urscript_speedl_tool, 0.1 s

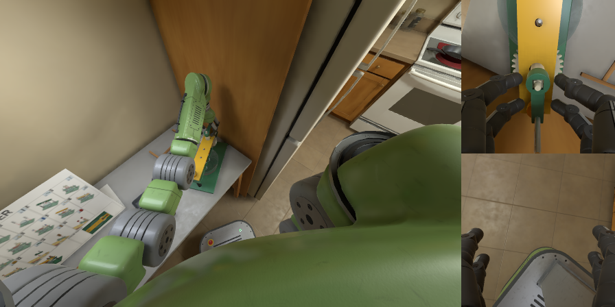R 313 1095 -169, 37 88 -29, -49 -8 -87, 126, tips 18 -74 147, 18 74 147, -18 74 147, -18 -74 147. L -114 600 475, 0 100 1, -98 -1 21, 37, tips 18 27 146, 18 -27 147, -18 -25 147, -18 25 147. Base. Head -20 60. Camera 1661, 0 87 50, 100 0 0

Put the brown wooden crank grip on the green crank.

speedl(in_tool([0.000, 0.000, 0.000, 0.00, 0.00, 0.00]), a=5) # right
rq_move(0) # right
set_thumb([0.000, 0.000, 0.000]) # right
set_index([0.000, 0.000, 0.000]) # right
set_middle([0.000, 0.000, 0.000]) # right
set_ring([0.000, 0.000, 0.000]) # right
speedl(in_tool([-0.002, 0.006, -0.021, 0.00, 0.00, 0.00]), a=5) # left
rq_move(186) # left
set_thumb([0.000, -0.025, 0.000]) # left
set_index([0.000, 0.017, 0.000]) # left
set_middle([0.000, 0.019, -0.010]) # left
set_ring([0.000, -0.029, 0.000]) # left
set_base([0.000, 0.000, 0.00])
set_head([0.00, 0.00])
